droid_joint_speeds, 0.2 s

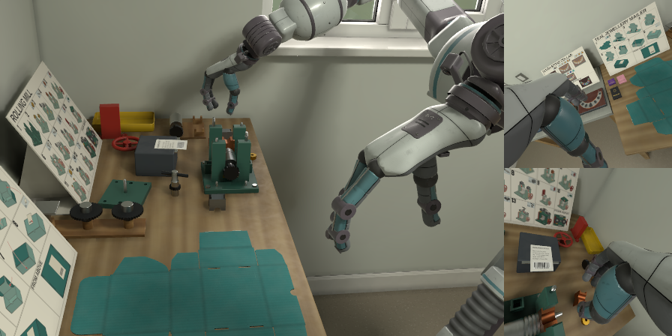R joints 57 112 -49 116 61 -58 82, 499 -716 174, -1 -1 -100, 58 -81 0, 41, tips 21 27 153, 34 89 155, 9 89 154. L joints 8 128 36 134 89 -58 72, 564 210 372, 0 0 -100, -100 0 0, 119, tips 21 13 152, 30 -130 154, 6 -130 154. Torso joints 461. Base. Camera 952 702 758, -33 -82 -47, -94 34 5

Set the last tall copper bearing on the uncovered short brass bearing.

[-0.01, 0.17, -0.24, -0.24, 0.49, 1.03, -1.42, 0.65, 0.000, 0.000, 0.000, 0.000, 0.000, 0.000, 0.000, 0.000, 0.000, -0.01, 0.00, 0.00, 0.00, 0.00, 0.00, 0.00, 0.00, 0.000, 0.000, 0.000, 0.000, 0.000, 0.000, 0.000, 0.000, 0.000, 0.000, 0.000, 0.000, 0.00]
